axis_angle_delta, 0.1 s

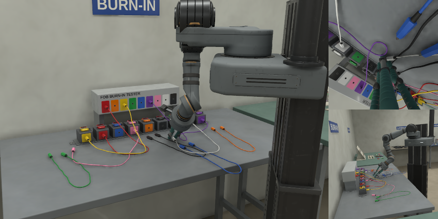R 348 -409 21, 34 -64 -69, -32 61 -72, 20. Base. Camera 113 973 526, 19 -95 -26, -98 -20 0

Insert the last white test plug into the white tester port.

position: 0.0 0.1 -0.2; rotation: 0.61 0.25 0.76 0.1; gripper: 2.4
